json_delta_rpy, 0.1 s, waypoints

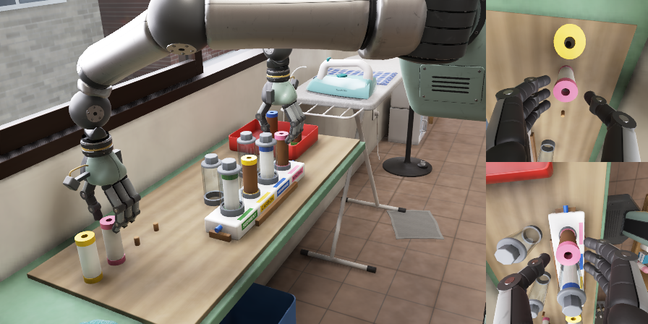R 490 -129 974, 0 1 -100, -100 1 0, 53, tips 0 -37 145, 23 34 147, 0 35 147, -23 34 147. L 654 353 935, 0 0 -100, 100 0 0, 54, tips 0 37 145, 23 -34 147, 0 -35 147, -23 -34 147. Base. Camera -43 979 1424, 47 -79 -39, -87 -49 -6

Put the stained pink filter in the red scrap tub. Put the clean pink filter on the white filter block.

{"right": {"position": {"x": 0.4, "y": -0.4, "z": -12.0}, "rotation": {"roll": 0.1, "pitch": -0.1, "yaw": 0.5}, "grip": 0.20, "thumb": {"thumb_x": 0.0, "thumb_y": 15.2, "thumb_z": 0.1}, "index": {"index_x": 0.0, "index_y": -15.3, "index_z": 0.0}, "middle": {"middle_x": 0.0, "middle_y": -15.3, "middle_z": 0.0}, "ring": {"ring_x": 0.0, "ring_y": -15.3, "ring_z": 0.0}}, "left": {"position": {"x": 1.6, "y": 0.5, "z": -12.9}, "rotation": {"roll": -0.1, "pitch": -0.1, "yaw": 0.9}, "grip": 0.21, "thumb": {"thumb_x": 0.0, "thumb_y": -15.2, "thumb_z": 0.0}, "index": {"index_x": 0.0, "index_y": 15.3, "index_z": 0.0}, "middle": {"middle_x": 0.0, "middle_y": 15.3, "middle_z": 0.0}, "ring": {"ring_x": 0.0, "ring_y": 15.3, "ring_z": 0.0}}, "base": {"forward": 0.3, "left": -0.7, "turn_left": 0.0}}
